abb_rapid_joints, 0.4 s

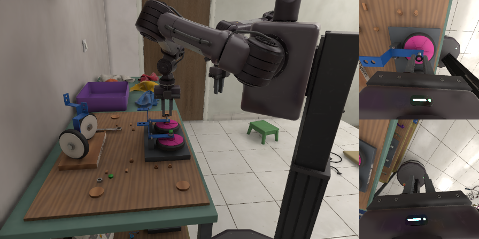R joints 131 68 -124 137 -83 13 -8, 335 -261 184, 0 0 -100, -29 -96 0, 26. L joints 108 6 -117 88 -66 19 -64, 477 -12 123, 0 0 -100, -83 -56 0, 20. Torso joints 763. Base. Camera -51 848 531, 43 -81 -40, -88 -48 2
T_ROB_R: MoveAbsJ [130.9,68.3,-124.1,137.3,-82.8,12.8,-8.0], vmax, fine, tool0;
T_ROB_R: g_MoveTo 25.7;
T_ROB_L: MoveAbsJ [108.1,5.7,-116.5,88.2,-65.8,18.6,-63.7], vmax, fine, tool0;
T_ROB_L: g_MoveTo 19.6;
Set_torso [763.4];
Set_base [0.0,0.0,0.0];

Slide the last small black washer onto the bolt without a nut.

T_ROB_L: MoveAbsJ [106.6,5.2,-117.2,87.5,-64.9,17.4,-63.8], vmax, fine, tool0;
T_ROB_L: g_MoveTo 13.9;
Set_base [0.2,-0.1,0.0];
